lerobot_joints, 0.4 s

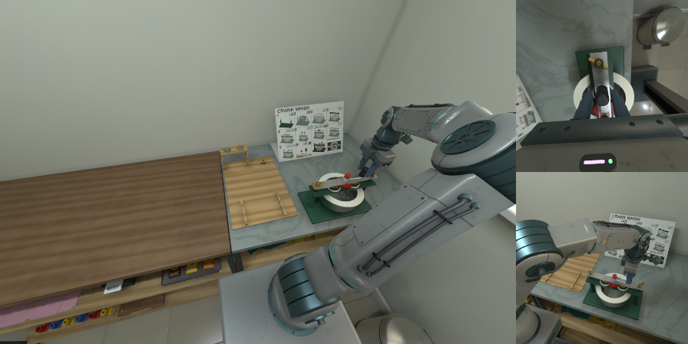R joints 89 33 51 95 -26 67 60, 368 -405 204, 0 3 -100, -100 4 0, 34. Torso joints 532. Base. Head -14 46. Camera 2 130 695, 68 -17 -72, -25 -97 0
{"j1.pos": 89.1, "j2.pos": 32.6, "j3.pos": 50.9, "j4.pos": 94.9, "j5.pos": -26.0, "j6.pos": 66.7, "j7.pos": 60.5, "grip.pos": 31, "t1.pos": 532.2, "forward.pos": 0.0, "left.pos": 0.0, "turn_left.pos": 0.0, "pan.pos": -14.2, "tilt.pos": 45.8}

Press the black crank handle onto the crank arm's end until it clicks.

{"j1.pos": 89.3, "j2.pos": 31.3, "j3.pos": 51.4, "j4.pos": 93.0, "j5.pos": -24.7, "j6.pos": 69.3, "j7.pos": 59.3, "grip.pos": 31, "t1.pos": 532.2, "forward.pos": 0.0, "left.pos": -0.1, "turn_left.pos": 0.0, "pan.pos": -14.2, "tilt.pos": 45.7}
